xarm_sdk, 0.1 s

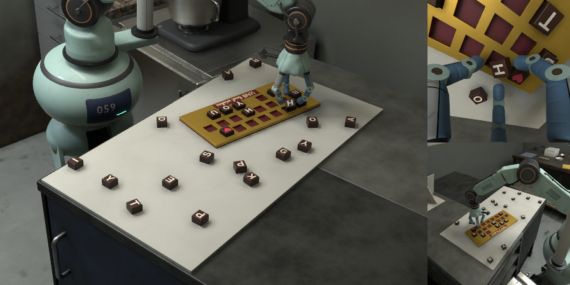R 461 388 983, -4 0 -100, -11 99 1, 46, tips 0 -31 146, 27 15 147, -27 15 147. Base. Camera 1744 -713 1962, -69 46 -56, 54 84 3
arm.set_servo_cartesian([460.9, 388.4, 982.7, 179.6, -2.0, -173.8])
arm.set_gripper_position(272)
arm.move_thumb(0.0, -30.7, 146.5)
arm.move_index(26.6, 15.4, 146.8)
arm.move_middle(-26.8, 15.4, 147.0)
base.move(0.0, 0.0, 0.0)

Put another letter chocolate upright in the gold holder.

arm.set_servo_cartesian([460.9, 388.4, 982.8, 179.2, -2.3, -174.5])
arm.set_gripper_position(267)
arm.move_thumb(0.0, -29.8, 146.5)
arm.move_index(25.1, 14.4, 146.3)
arm.move_middle(-24.9, 14.3, 146.5)
base.move(0.0, -0.1, 0.0)
